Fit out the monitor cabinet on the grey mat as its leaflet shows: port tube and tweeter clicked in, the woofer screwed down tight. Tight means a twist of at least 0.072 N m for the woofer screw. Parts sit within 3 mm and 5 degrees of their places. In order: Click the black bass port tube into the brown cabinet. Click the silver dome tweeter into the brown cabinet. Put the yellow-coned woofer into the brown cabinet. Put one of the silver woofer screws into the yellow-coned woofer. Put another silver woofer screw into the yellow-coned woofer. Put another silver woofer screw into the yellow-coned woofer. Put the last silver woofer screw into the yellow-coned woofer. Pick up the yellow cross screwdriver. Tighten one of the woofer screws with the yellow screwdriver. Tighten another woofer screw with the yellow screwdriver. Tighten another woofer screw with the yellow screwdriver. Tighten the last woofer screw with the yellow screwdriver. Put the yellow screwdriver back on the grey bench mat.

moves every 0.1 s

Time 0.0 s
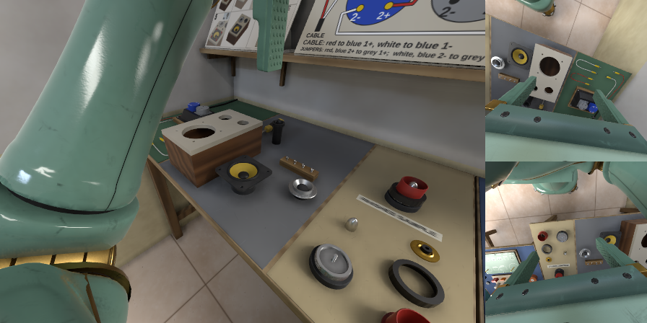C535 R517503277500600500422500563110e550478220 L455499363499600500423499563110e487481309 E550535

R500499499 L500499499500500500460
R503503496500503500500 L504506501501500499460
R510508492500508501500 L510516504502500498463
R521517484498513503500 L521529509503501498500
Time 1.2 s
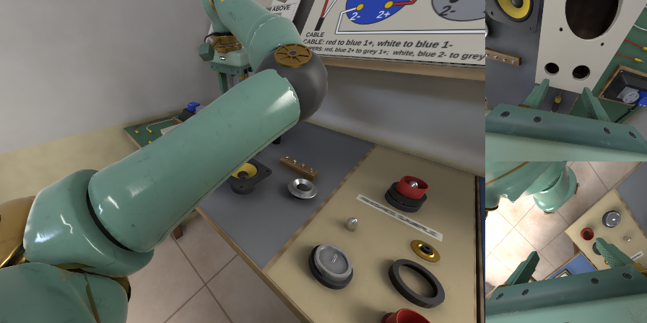C535 R551527245485599493474503596110e596500194 L496537379508599513427497568064e514511309 E550535

R537519451501520491500 L561521523503503495500
R532518455502518490500 L561518522503503495500
R526516461502515491500 L557515520503503494500
R517513472502510493500 L546513516503502495500
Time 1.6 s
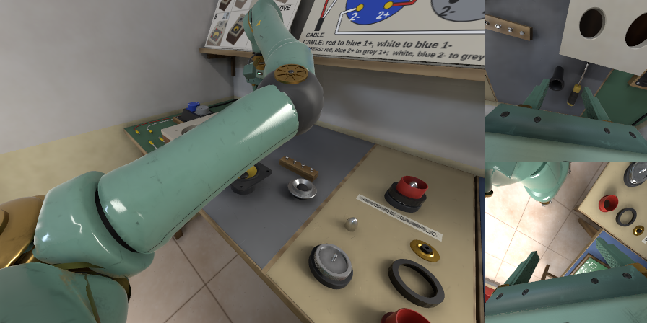C535 R564535227496600499500501600110e602506170 L521546388515598516429499571064e515517311 E550535

R510510482 L532512512503502496500
R504505490500500498500 L519511508502502497500
R501502496 L509510505
L503508502
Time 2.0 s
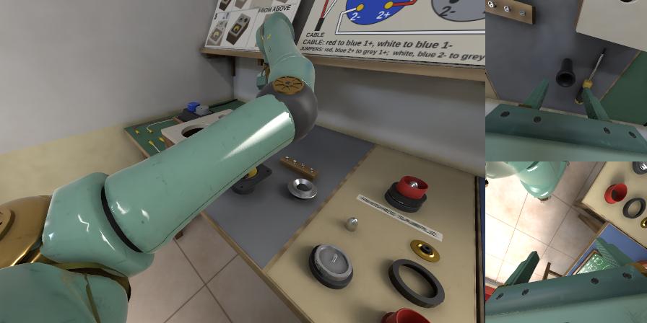C535 R567538222500600500503500600110e602509164 L531552392518597517431500572064e515520313 E550535

R500499500
hold
hold
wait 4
R499499499 L499498499
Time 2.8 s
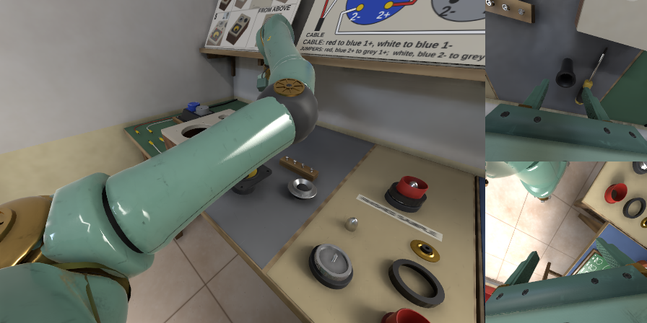C535 R568538222500600500503500600110e602508164 L531553392519597518431500572064e515521313 E550535

hold
R499499499
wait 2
L500504499
L501508499
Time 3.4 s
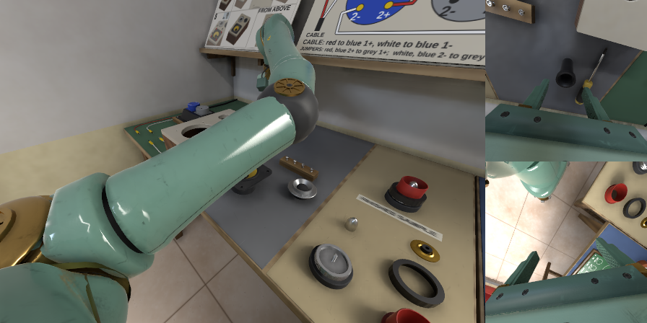C535 R567537222500600500503500600110e602508164 L531553392519597518431500572064e516521313 E550535

L502512500
L502512501
L502508501
L501504500
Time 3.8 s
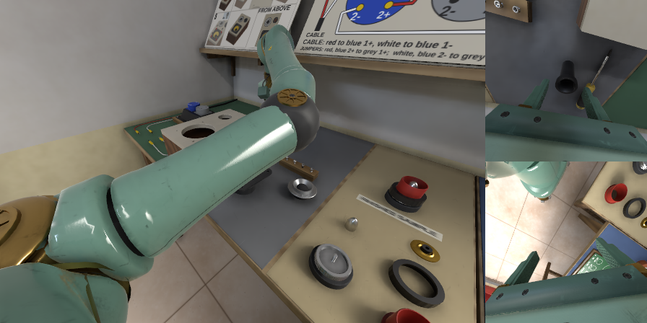C535 R567537222500600500503500600110e602508164 L532558392519597518431500572064e517524313 E550535

hold
hold
hold
L499499500500500500460
L499499500500500500460
